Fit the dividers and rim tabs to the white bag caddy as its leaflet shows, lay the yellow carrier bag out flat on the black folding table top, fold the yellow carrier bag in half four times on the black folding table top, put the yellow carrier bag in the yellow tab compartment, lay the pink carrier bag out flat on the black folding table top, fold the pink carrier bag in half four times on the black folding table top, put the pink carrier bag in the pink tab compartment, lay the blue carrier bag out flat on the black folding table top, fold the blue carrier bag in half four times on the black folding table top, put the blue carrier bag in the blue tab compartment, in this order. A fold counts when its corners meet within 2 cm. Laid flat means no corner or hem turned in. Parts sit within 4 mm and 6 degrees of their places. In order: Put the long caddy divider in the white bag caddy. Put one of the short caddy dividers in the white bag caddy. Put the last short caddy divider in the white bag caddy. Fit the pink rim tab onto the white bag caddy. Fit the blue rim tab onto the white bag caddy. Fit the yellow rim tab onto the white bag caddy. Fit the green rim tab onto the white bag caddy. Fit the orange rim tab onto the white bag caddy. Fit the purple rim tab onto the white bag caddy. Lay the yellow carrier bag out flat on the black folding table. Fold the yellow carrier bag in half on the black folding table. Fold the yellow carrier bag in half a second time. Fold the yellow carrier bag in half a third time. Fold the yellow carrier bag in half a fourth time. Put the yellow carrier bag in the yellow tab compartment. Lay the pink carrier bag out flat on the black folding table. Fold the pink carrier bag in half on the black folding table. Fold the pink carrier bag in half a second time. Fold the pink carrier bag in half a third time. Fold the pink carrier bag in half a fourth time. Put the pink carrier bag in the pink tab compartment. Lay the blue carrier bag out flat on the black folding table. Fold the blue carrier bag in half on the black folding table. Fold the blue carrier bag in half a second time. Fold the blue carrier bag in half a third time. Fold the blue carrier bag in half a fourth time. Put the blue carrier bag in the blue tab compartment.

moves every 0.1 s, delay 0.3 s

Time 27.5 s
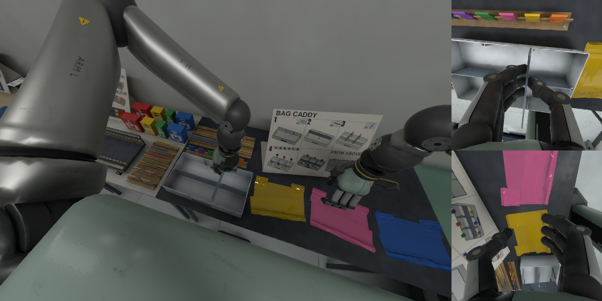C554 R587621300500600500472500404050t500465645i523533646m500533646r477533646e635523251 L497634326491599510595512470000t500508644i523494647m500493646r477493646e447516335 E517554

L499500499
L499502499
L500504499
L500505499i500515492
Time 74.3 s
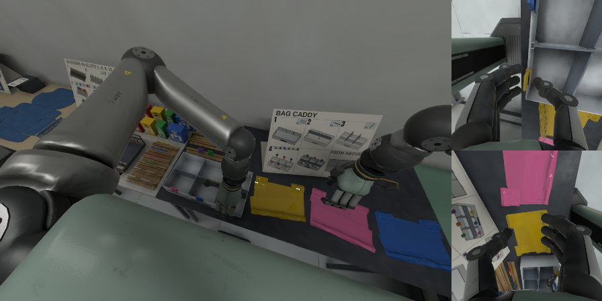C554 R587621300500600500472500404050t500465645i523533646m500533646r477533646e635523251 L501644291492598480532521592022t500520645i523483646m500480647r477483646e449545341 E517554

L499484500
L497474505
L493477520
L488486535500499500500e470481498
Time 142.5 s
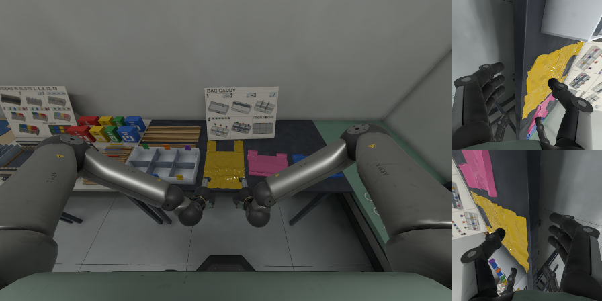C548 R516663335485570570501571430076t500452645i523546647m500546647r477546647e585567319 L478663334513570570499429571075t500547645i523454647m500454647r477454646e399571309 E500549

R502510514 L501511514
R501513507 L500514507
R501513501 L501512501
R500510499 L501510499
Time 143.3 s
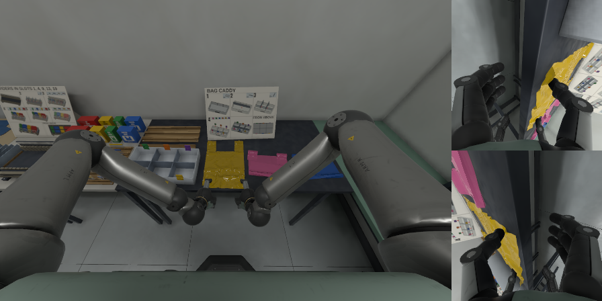C548 R518671337485569570501571430078t500450645i523546647m500546647r477546647e573561323 L479672337513570570499429571077t500549645i523454647m500454647r477454646e407570314 E500549

L499501500t500495500
R498501499t500507500 L497501500t500494501
R497501498t500508500 L495501498t500494501
R496501494t500508500 L495501493t500493501
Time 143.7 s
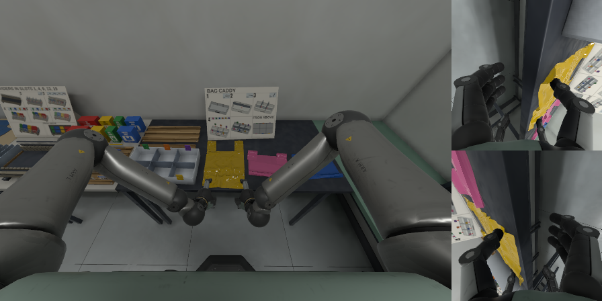C548 R518672338485569571501572430079t500449645i523546647m500546647r477546647e573561324 L479672337513570571499429570079t500550645i523454647m500454647r477454646e408570315 E500549

R496501488t500509500 L496502487
R498501485 L498502484t500492500
R499501485t500509500 L499501484t500491500
R500502485t500509500 L500501484t500490500
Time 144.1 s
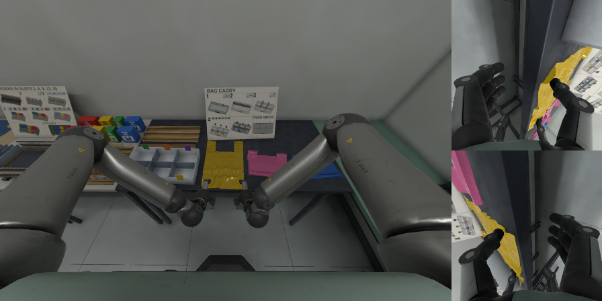C548 R516672336485569571501572430078t500450645i523546647m500546647r477546647e573562323 L477672336513570571499429570079t500551645i523454647m500454647r477454646e409569315 E500549

R500502486t500510500 L500502485t500490500e502504500
R501502490 L499502490t500490500e500504499
Rt500511501 L499502495t500489500e496503498
Le496503498
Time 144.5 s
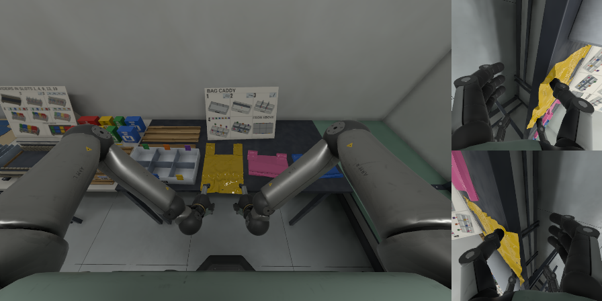C548 R516671331485569571501572430078t500451644i523546647m500546647r477546647e575567322 L477672330513569571499429570078t500550645i523454647m500454647r477454646e412568316 E500549

Lt500489500
R500502498t500512500 Lt500488500
R501499500t500505500i500497500m500498500r500498500 L500499501t500495500i500502500m500502500r500503500
R502491507t500502500i500494500m500494500r500494500 L502491507t500498500i500506500m500506500r500507500
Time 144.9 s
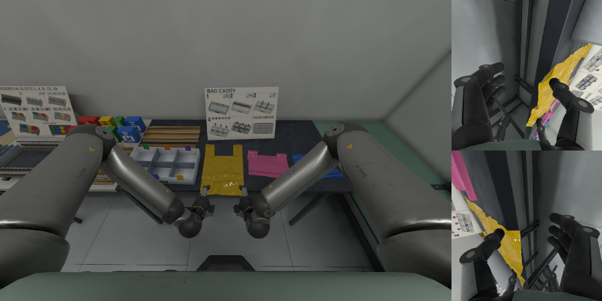C548 R516671329485569571501572430077t500451645i523546647m500546647r477546647e576568322 L477672329513569571499429570077t500549645i523454647m500454647r477454646e413568317 E500549

R503485515t500501500i500491500m500491500r500491500 L502485514i500509500m500509500r500510500
R502487519t500498500i500489500m500489500r500489500 L501487519t500502500i500511500m500511500r500511500
R501492517i500488500m500488500r500488500 L500492517i500512500m500512500r500512500
R500495507i500488500m500488500r500488500 L499495507i500512500m500512500r500512500
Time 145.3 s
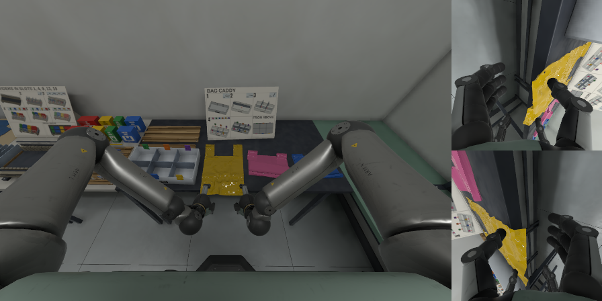C548 R517669331485570570501571430071t500454645i523543647m500543647r477543647e578567321 L478669331513570570499429571071t500546645i523457647m500457647r477458646e409569315 E500549

R500495499i500488500m500488500r500488500 L500495499i500512500m500512500r500512500
R500495495i500488500m500488500r500488500 L501495495i500512500m500512500r500511500
R500495495i500501500m500488500r500488500 L501495495i500512500m500512500r500511500
R500495495t500502500i500500499m500500499r500500499 L500495495t500497500i500500499m500501500r500499500
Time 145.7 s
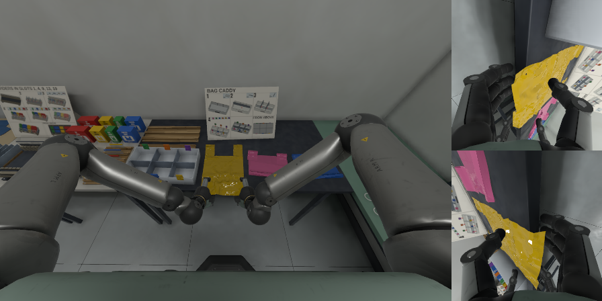C548 R517666337485570570502571429059t500453645i523530647m500530647r477529647e581562322 L478666336512570570499430571059t500547645i523470647m500471647r477471646e400571310 E500549

R500496495t500506500i500499499m500501499r500501499 L500496496t500492500i500500499m500500499r500499500
R500499495t500509500i500495499m500500499r500501499 L500498497t500490500i500500499m500500499r500500499
Rt500509499i500495499r500498499 L500501496t500491500i500502500m500502499
R500499498t500501500i500500501m500499501r500499501 L500500497t500499500i500501501m500501501r500501501
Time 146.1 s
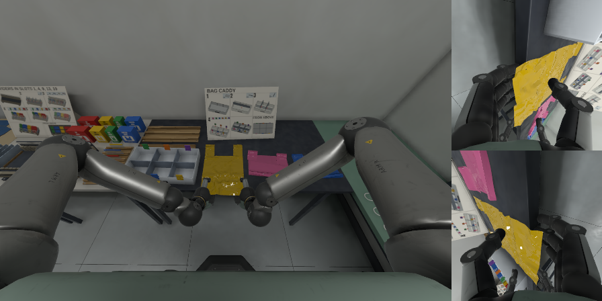C548 R517664335485570570501571430050t500453645i523526647m500521646r477520646e583563321 L478664334513570570499429571049t500547645i523480646m500480647r477479646e399571310 E500549

R500499498t500501500i500498501m500497501r500497501 L500499498t500499500i500503501m500504501r500503501
Rt500504501i500497501m500496501r500497501 Lt500496500i500504501r500503501
Rt500508500i500495500m500495500r500495500 Lt500492500i500505500m500505500r500505500
Rt500511500i500494500m500495500r500496500 Lt500489500i500504500r500504500
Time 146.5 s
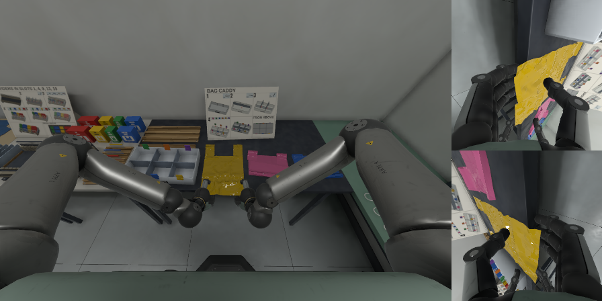C548 R517664334485570570501571429043t500460645i523523646m500521646r477520646e584564320 L478664333513570570499429571041t500539645i523480646m500481647r477479646e400571310 E500549

Rt500512500i500494500r500497500 Lt500488500r500503500
Rt500512500
Rt500512500 Lt500497502i500503500m500503500r500502501
Rt500510500r500499500 Lt500497502i500503500m500503500r500502501
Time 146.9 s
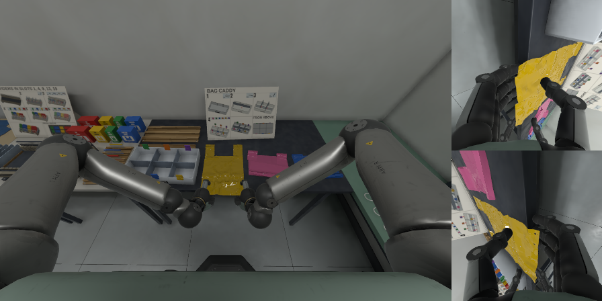C548 R517664334485570570501571430031t500467645i523518647m500516647r477516647e584565320 L478664333513570570499429571029t500532645i523485647m500485647r477484647e400571310 E500549

Rt500504498i500496499m500496499r500496499 Lt500497501i500503500m500504500r500503500
Lt500495500m500504499r500504499
Lt500494499m500504499r500504499
Lt500494499i500503499m500504499
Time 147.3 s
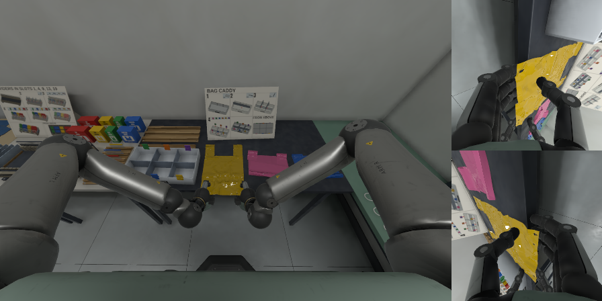C548 R517664334485570570501571430017t500479645i523515647m500514647r477514647e584565320 L478664333513570570499429571021t500526647i523487647m500488647r477486648e400571310 E500549

Rt500501500i500495499m500497500r500497500 Lt500494499
Lt500494499i500504498m500503499
Lt500494499m500505498
Rt500501500m500498499 Lt500494499
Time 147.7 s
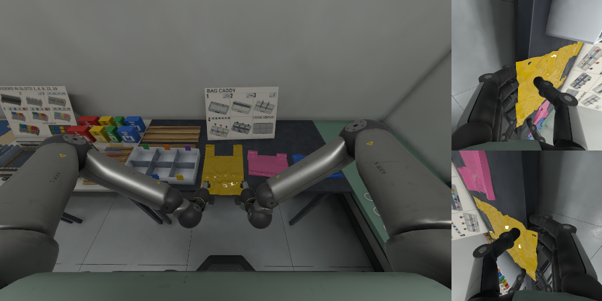C548 R517664334485570570501571429013t500479643i523514647m500511646r477511646e584565320 L478664333513570570499429571011t500520646i523488647m500492646r477490647e400571310 E500549

Lt500494499m500505498
Lt500495499i500501500
Lt500495499i500501501
Rt500507502i500502500m500501501r500501501 Li500500501
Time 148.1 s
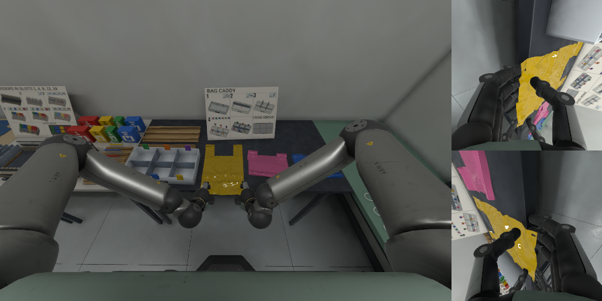C548 R517664334485570570501571429011t500481643i523513647m500509646r477509646e584565320 L478664333513570570499430571004t500514645i523490646m500493646r477490647e400571310 E500549

Rt500511501i500498500m500496500
Ri500496499m500493498 Li500498500m500501500
Ri500497499m500490497 Li500497500
Ri500497499m500488496
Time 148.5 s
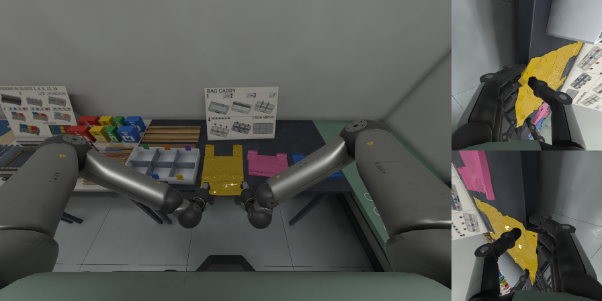C548 R517664334485570570501571429009t500483644i523513647m500509646r477509646e584565320 L478664333513570570499430571000t500510644i523490647m500494645r477490647e399571310 E500549

Ri500497499m500488495 Li500499500
Rm500487494 Lt500498500i500501500m500502499
Ri500499500 Lm500503499
Lm500504499
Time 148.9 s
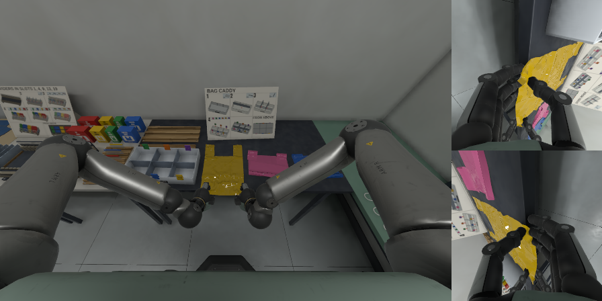C548 R517664334485570570502571429000t500490645i523511646m500508647r477510647e584565320 L478664333513570570499430571000t500510644i523487647m500493646r477490647e399571310 E500549

Ri500501500m500488494
Rm500489494
Ri500502500
Ri500501500
hold
R499498501m500488494 L501499500
R498494500499500500500i500499500 L503495499499500500500
R498489499498500500500 L503490498497500500500
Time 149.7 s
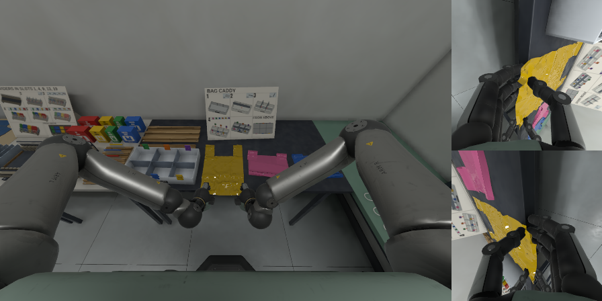C548 R517664334485570570502571429000t500490645i523512646m500507646r477510647e584565320 L478664333513570570499430571000t500510645i523489647m500493646r477490647e399571310 E500549

R499486498497500500500m500488494e518512491 L501487497497500500500
R498484498497500500500m500489495e515512492 L500485497497501500500
R499484498496499501500m500497499e514503493 L501483498496501499500
R501483498495498503500m500501500e515490495 L500483500495501498500e494534474
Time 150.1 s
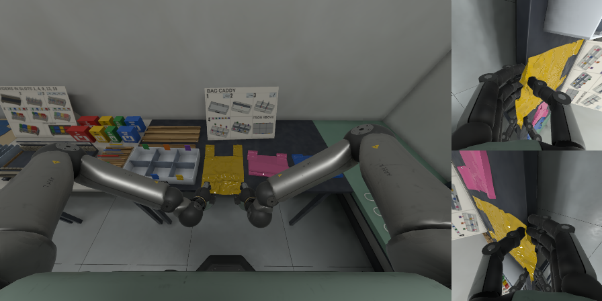C548 R517662333485572568501569428000t500490645i523511646m500506645r477510647e589568318 L479662333513572568499431573000t500510645i523489647m500493646r477490647e394577304 E500549

R501480499493497505500 L499480501494503496500e498518485
R502479500491495507500 L499476502493504495500e498504495
R501477500491494509500 L498476501491504495500e496494502
R500476500491494509500 L499476501491504495500e495484507
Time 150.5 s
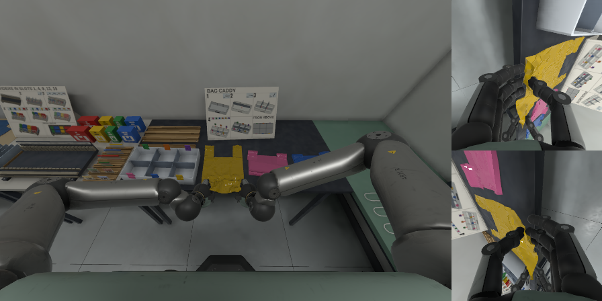C548 R517655333483575563501564424000t500489645i523511646m500505645r477510647e596569315 L479656332515576563498436577000t500510645i523489647m500493646r477490647e387592291 E500549

R500477500491497504500m500499500 L501478501491502497500e502475518
R499478501491500499500 L501479501491500501500e512469530
R498480502491502494500 L501480502491498504500e521465535
R499481503491504491500 L501480502491497506500e524453537
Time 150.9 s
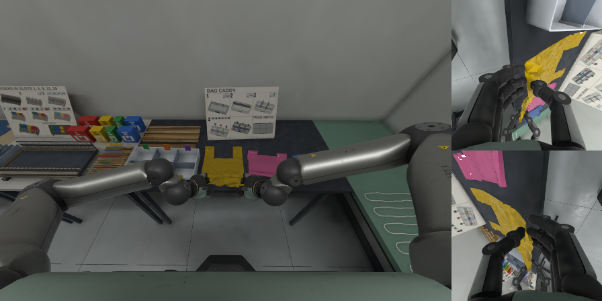C548 R516646333470581551501554416000t500490645i523511646m500507645r477510647e609557309 L478646332525582552499447584000t500510645i523489647m500493646r477490647e385590290 E500549

R499482503491505491500 L501482503491497508500e525444535
R499483503492504491500 L501483503492497508500e523448527
R499490501495503494500 L501489501495498505500e514470514
R499496499 Le505488505
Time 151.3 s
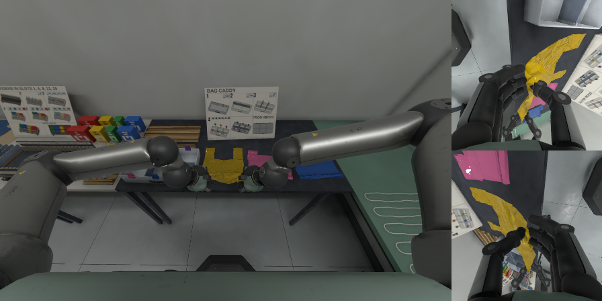C548 R516638333474587541502543410000t500490645i523511646m500507646r477510647e602545314 L479639332523588542499457590000t500510645i523489647m500493646r477490647e392574304 E500549

hold
hold
hold
hold
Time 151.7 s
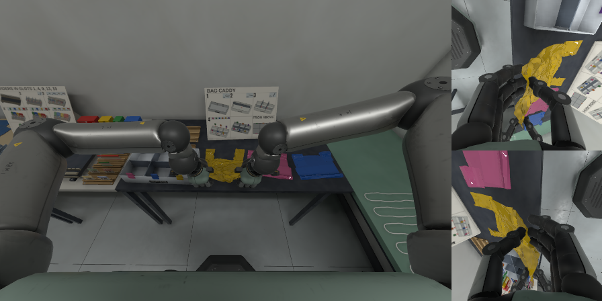C548 R516633334486593534501534406000t500490645i523511646m500507646r477510647e594538317 L479633333513593534499466594000t500510645i523489647m500493646r477490647e398559311 E500549

hold
L500499499
hold
hold
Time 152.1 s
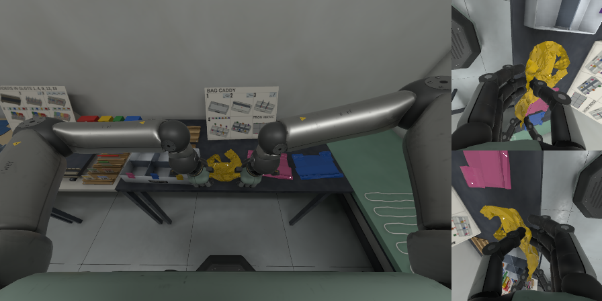C548 R516633334486593534501534406000t500490645i523511646m500507646r477510647e594538317 L479633333513593534499466594000t500510645i523489647m500493646r477490647e398559311 E500549

hold
hold
hold
hold
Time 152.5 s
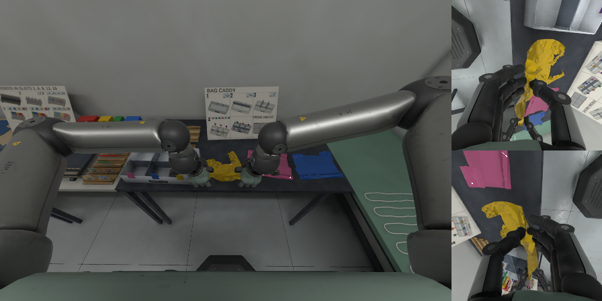C548 R516633334486593534501534406000t500490645i523511646m500507646r477510647e594538317 L479633333513593534499466594000t500510645i523489647m500493646r477490647e398559311 E500549

hold
hold
hold
hold
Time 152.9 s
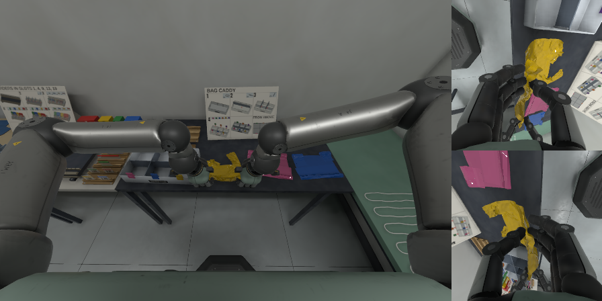C548 R516633334486593534501534406000t500490645i523511646m500507646r477510647e594538317 L479633334513593534499466594000t500510645i523489647m500493646r477490647e398559311 E500549

hold
hold
hold
hold
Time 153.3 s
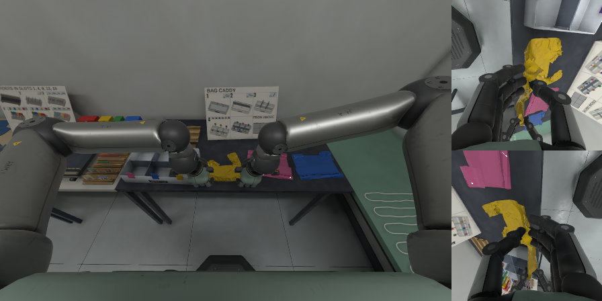C548 R516633334486593534501534406000t500490645i523511646m500507646r477510647e594538317 L479633334513593534499466594000t500510645i523489647m500493646r477490647e398559311 E500549

hold
hold
hold
hold
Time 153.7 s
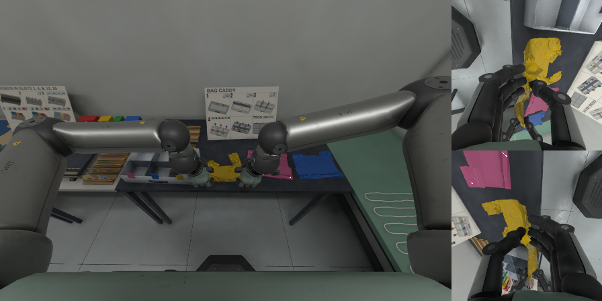C548 R516633334486593534501534406000t500490645i523511646m500507646r477510647e594538317 L479633334513593534499466594000t500510645i523489647m500493646r477490647e398559311 E500549

hold
hold
hold
hold
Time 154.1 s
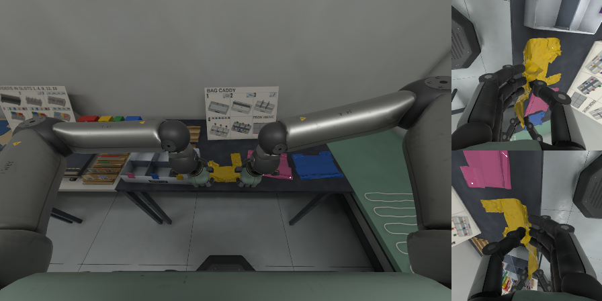C548 R516633334486593534501534406000t500490645i523511646m500507646r477510647e594538317 L479633334513593534499466594000t500510645i523489647m500493646r477490647e398559311 E500549

hold
hold
hold
hold
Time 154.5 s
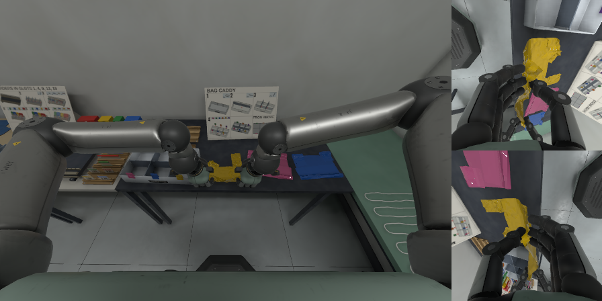C548 R516633334486593534501534406000t500490645i523511646m500507646r477510647e594538317 L479633334513593534499466594000t500510645i523489647m500493646r477490647e398559311 E500549

hold
hold
hold
hold
hold
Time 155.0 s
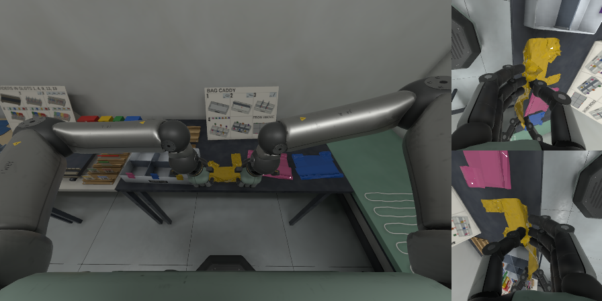C548 R516633334486593534501534406000t500490645i523511646m500507646r477510647e594538317 L479633334513593534499466594000t500510645i523489647m500493646r477490647e398559311 E500549

hold
hold
hold
hold
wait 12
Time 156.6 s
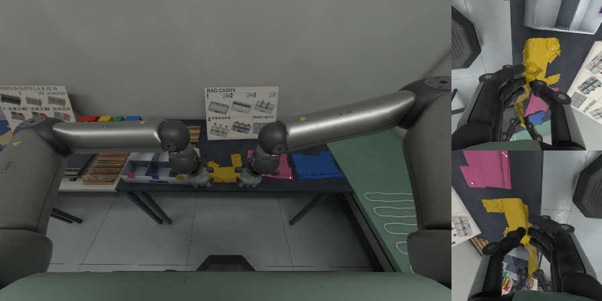C548 R516633334486593534501534406000t500490645i523511646m500507646r477510647e594538317 L479633334513593534499466594000t500510645i523489647m500493646r477490647e398559311 E500549

hold
hold
hold
hold
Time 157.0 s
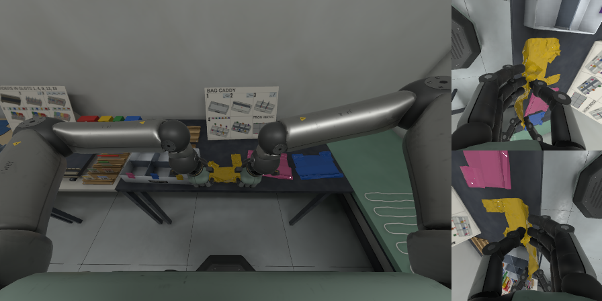C548 R516633334486593534501534406000t500490645i523511646m500507646r477510647e594538317 L479633334513593534499466594000t500510645i523489647m500493646r477490647e398559311 E500549

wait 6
R500493507501500500500 L500493507e499492500
R500487516502500500500 L500487515502500500500e500479501
R500484521503500500500 L500484521e500472501
R501483522503500500500 L501483522502500500500e502469501
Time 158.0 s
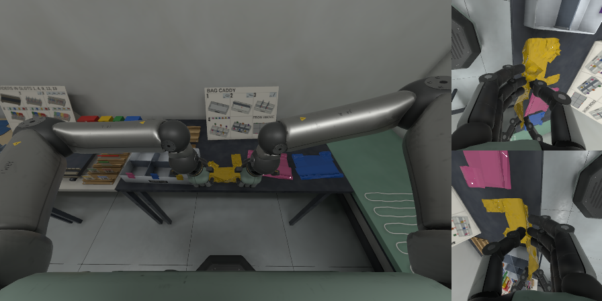C548 R516633334486593534501534406000t500490645i523511646m500507646r477510647e594538317 L479633334513593534499466594000t500510645i523489647m500493646r477490647e398559311 E500549

R500481523503500500500 L501481523503500499500e501466499
R500481523503500500500 L500481523503500499500e502468498
R499481523503500500500 L499481523503500500500e503480499
R500482523503500500500 L500481523503500500500e501489499
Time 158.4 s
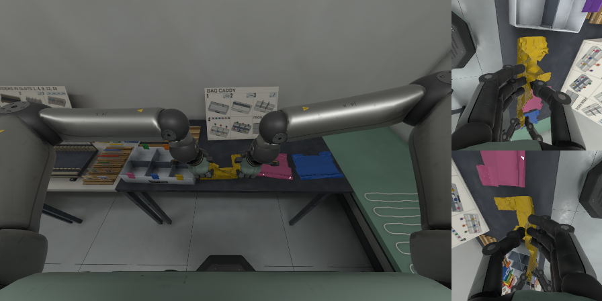C548 R516626343486592537501538407000t500490645i523511646m500507646r477510647e595535316 L479627342513592537499463593000t500510645i523489647m500493646r477490647e398548311 E500549

R500482524503500500500 L500482523503500500500
R500482523503500500500 L500481524503500500500
R500481523503500500500 L500481524504500500500
R500481523503500500500 L500482523504500500500
